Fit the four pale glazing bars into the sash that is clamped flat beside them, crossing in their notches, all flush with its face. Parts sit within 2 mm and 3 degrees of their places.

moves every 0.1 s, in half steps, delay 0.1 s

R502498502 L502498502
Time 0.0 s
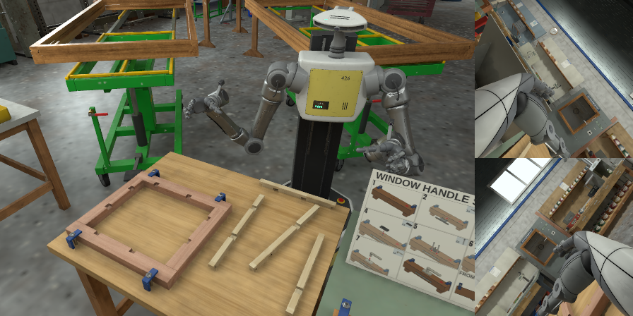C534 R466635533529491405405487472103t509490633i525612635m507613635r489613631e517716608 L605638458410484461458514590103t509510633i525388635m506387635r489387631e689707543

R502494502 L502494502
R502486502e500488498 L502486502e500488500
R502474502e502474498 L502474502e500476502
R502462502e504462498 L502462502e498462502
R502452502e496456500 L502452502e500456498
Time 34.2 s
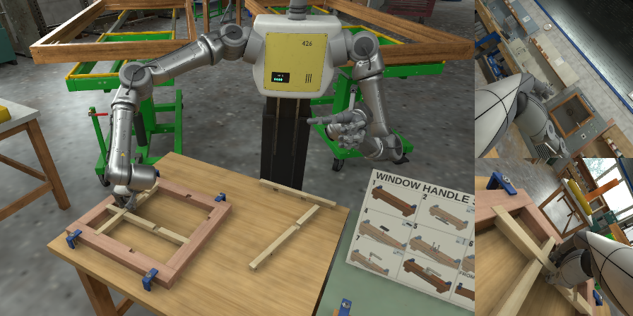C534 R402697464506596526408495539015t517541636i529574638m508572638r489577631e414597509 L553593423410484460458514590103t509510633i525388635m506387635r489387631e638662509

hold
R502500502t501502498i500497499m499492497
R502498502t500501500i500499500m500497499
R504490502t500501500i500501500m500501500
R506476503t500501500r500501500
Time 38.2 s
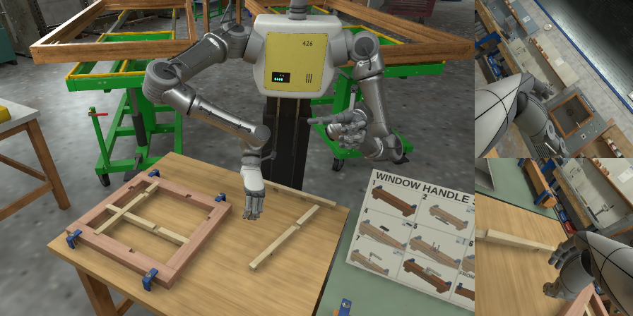C534 R511683443480597485523489403036t514525634i525577636m507577636r489577631e442586479 L554593423410484460458514590103t509510633i525388635m506387635r489387631e638662509

R567498488501462510500
R565498490501462510500
R565498490501462512500
R565498488501464512500
R565500488503464512500
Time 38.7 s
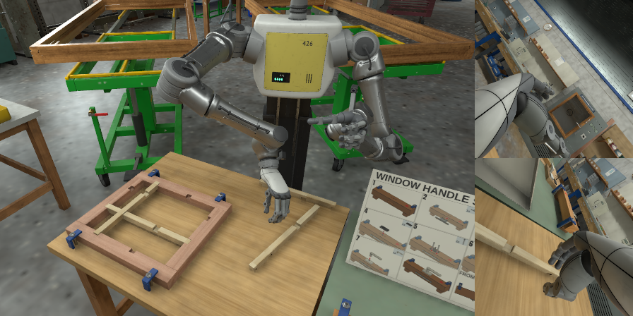C534 R527683440477595479552493415036t514525634i525577636m507577636r489577631e456582472 L554593423410484460458514590103t509510633i525388635m506387635r489387631e638662509

R559508489503468510500
R549516490501472508500
R529522495501482506500
R512520499
R502512502
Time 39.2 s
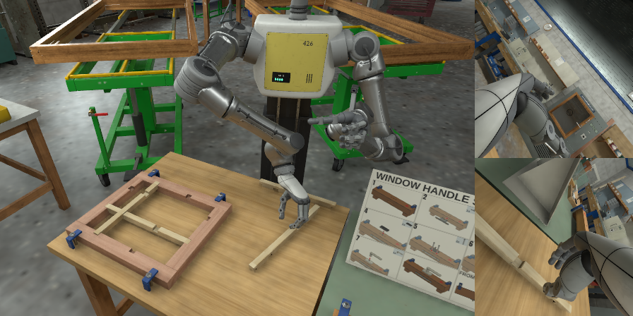C534 R540686437474593474573501431036t514525634i525577636m507577636r489577631e469580467 L554593423410484460458514590103t509510633i525388635m506387635r489387631e638662509

hold
hold
hold
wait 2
R498500504
hold
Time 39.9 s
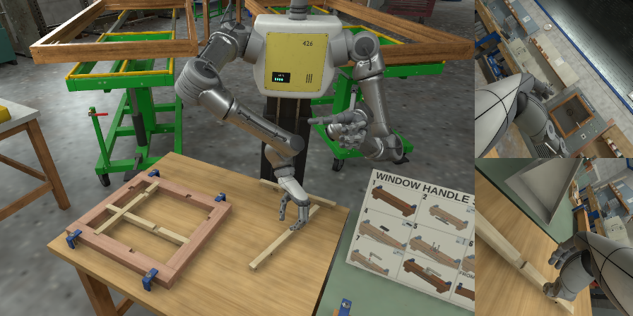C534 R541688437474593474573501431036t514525634i525577636m507577636r489577631e470581467 L554593423410484460458514590103t509510633i525388635m506387635r489387631e638662509

hold
R498498502
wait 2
R500516502
R500536502498498498500
R500552502
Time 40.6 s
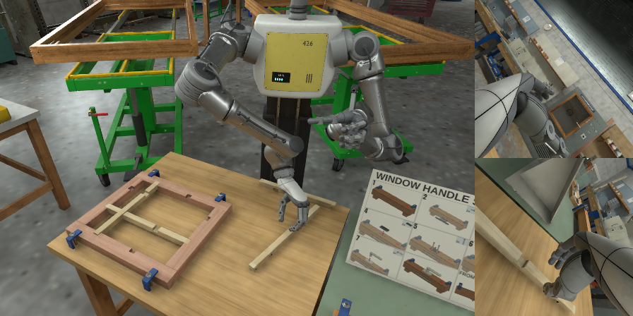C534 R540690437474593474573501431036t514525634i525577636m507577636r489577631e470582467 L554593423410484460458514590103t509510633i525388635m506387635r489387631e638662509

R498554502
R500544504
R500528502
R500514502
hold
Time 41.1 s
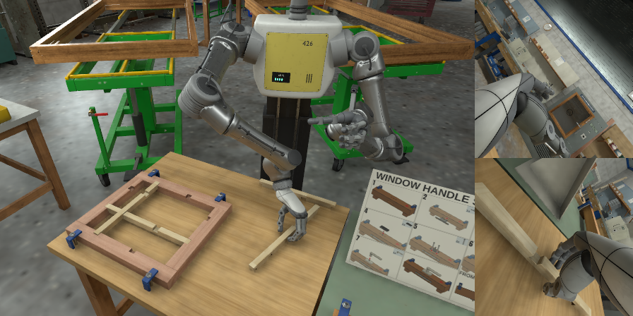C534 R540701437475593473573500432036t514525634i525577636m507577636r489577631e471592468 L554593423410484460458514590103t509510633i525388635m506387635r489387631e638662509

hold
hold
Rt502511501i500501500m500495501
Ri501495501
Rt502512500i502495501m500495501
Rt502512498i502495500m500493499
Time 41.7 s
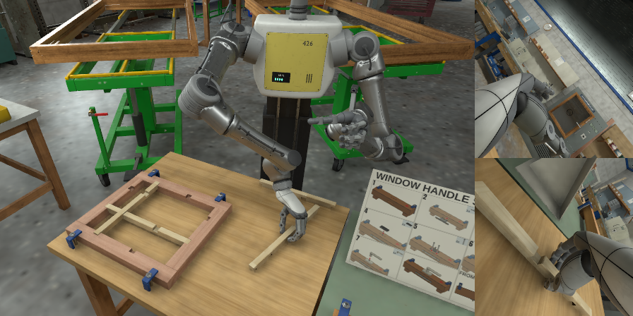C534 R540701437475593473573500432024t516534635i525575636m507572637r489577631e471593468 L554593423410484460458514590103t509510633i525388635m506387635r489387631e638662509

Rt502512498m500493499
Rt503515497m500492499
Rt504519494
Rt504520494m500491498
Rt504520494
hold
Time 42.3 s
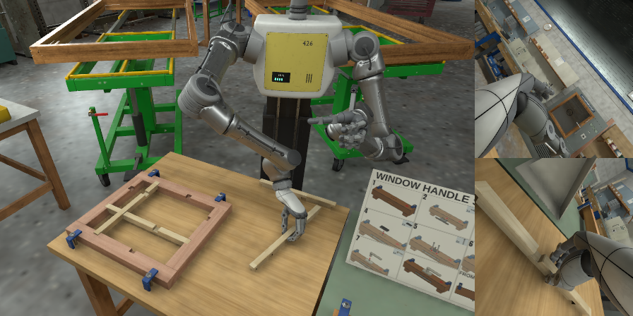C534 R540701437475593473573500432015t517541635i527573636m507572638r489577631e471593468 L554593423410484460458514590103t509510633i525388635m506387635r489387631e638662509

R500502502t503517495
hold
R500500502
R500490502
R500476502t501503498
R498454500t500498499
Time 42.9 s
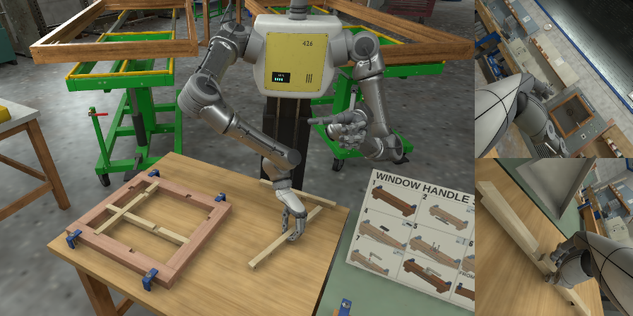C534 R540700437475593473573500432015t517542635i527574637m507573639r489577631e471592468 L554593423410484460458514590103t509510633i525388635m506387635r489387631e638662509

R496438502t499495499
R489436507t500500499i500498500
R483444509t502508498
R485466507t504519495m500494498
hold
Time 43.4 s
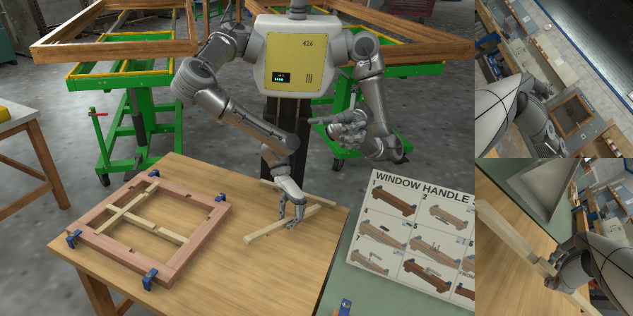C534 R538686438475593473573500432017t516536635i527571636m507567637r489577631e467581468 L554593423410484460458514590103t509510633i525388635m506387635r489387631e638662509

R498498502i500498500
Rt502513496i500496499m499490496
R496496504m499489496
R485488507498506500500
R467478513498512500500
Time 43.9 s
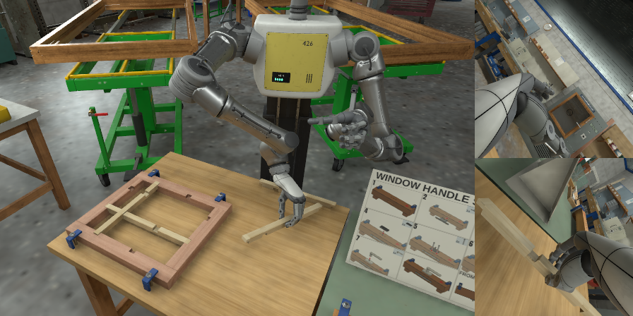C534 R537686438475593473573500432015t517539635i528572636m507570638r489577631e466579468 L554593423410484460458514590103t509510633i525388635m506387635r489387631e638662509

R440476525498520498500t502512496
R415478531496526496500
R402486536494532495500
R398490537496534496500
R398494539496534496500
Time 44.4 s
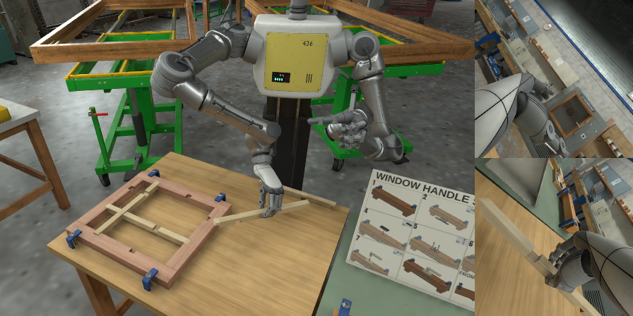C534 R518681444473593476557495418015t517539635i528572636m507569638r489577631e452578473 L554593423410484461458514590103t509510633i525388635m506387635r489387631e638662509

R398494539496534496500
R398494537496534496500
R398494537496534496500
R396496537496534496500
R396496537498534496500
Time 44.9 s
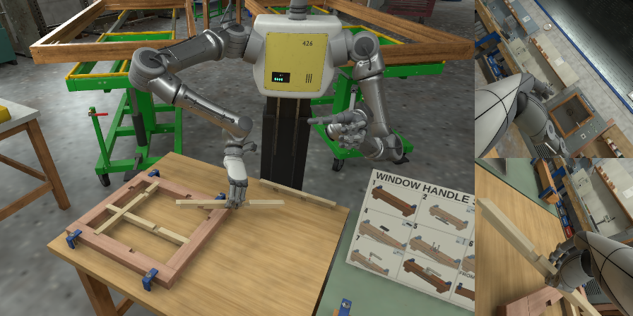C534 R491679453471594482529490405015t517539635i528572636m507569638r489577631e431579487 L554593423410484460458514590103t509510633i525388635m506387635r489387631e638662509

R398494537499534494500
R400494537499534494500e425512596
R398494537499534494500e426516608 Le496500498
R396494539499534494500
R396490537497532494500
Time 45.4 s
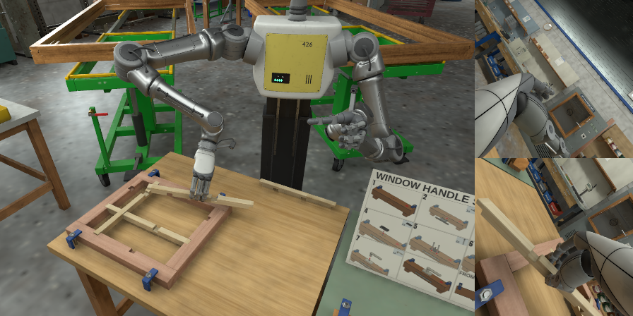C534 R464678461473596489499488401015t517539635i528572636m507569638r489577631e412580508 L553593423410484460458514590103t509510633i525388635m506387635r489387631e638663508

R398494537499532492500
R402494536499532492500
R407492534499532494500
R427494528498524496500
R452494518500516496500
